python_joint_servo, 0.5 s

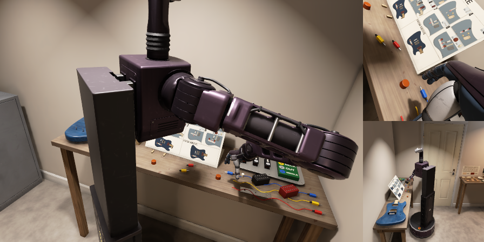R joints 75 56 -116 122 55 -26 8, 358 -95 120, 0 1 -100, 32 95 1, 81, tips 13 -8 104, 20 87 105, 6 87 105, -8 34 55, -18 33 50. Torso joints 838. Base. Camera -210 -536 657, 50 75 -44, 85 -53 7
arm.servo_j([1.313, 0.972, -2.024, 2.124, 0.957, -0.462, 0.134])
arm.gripper.move(0.081)
arm.move_thumb(0.013, -0.008, 0.104)
arm.move_index(0.020, 0.087, 0.105)
arm.move_middle(0.006, 0.087, 0.105)
arm.move_ring(-0.008, 0.034, 0.055)
arm.move_little(-0.018, 0.033, 0.050)
torso.move(0.838)
base.move(0.000, 0.000, 0.000)

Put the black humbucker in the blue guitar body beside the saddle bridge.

arm.servo_j([1.273, 0.969, -1.950, 2.077, 0.910, -0.491, 0.251])
